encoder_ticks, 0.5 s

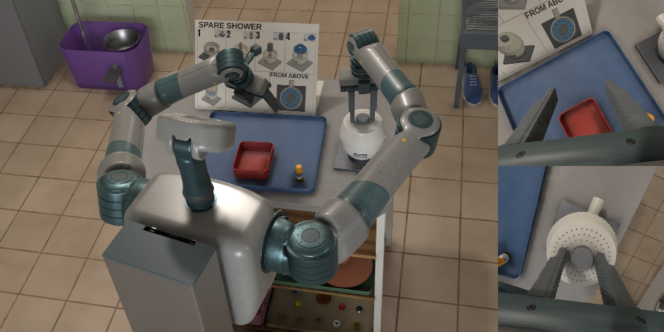R joints 91 19 -82 65 -93 97 -158, 746 -125 162, 0 1 -100, 42 -91 0, 47. L joints 75 34 -58 113 -120 102 57, 674 160 202, 47 -6 -88, -13 -99 0, 78. Torso joints 654. Base. Camera -765 -624 1537, 62 37 -70, 42 -90 -11
3083,2261,1112,2790,995,3154,246,47,2896,2439,1387,3330,678,3210,2701,78,654,0,0,2048

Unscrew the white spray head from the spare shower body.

3080,2260,1118,2790,990,3162,904,47,2896,2439,1387,3330,678,3210,2701,78,654,0,0,2048
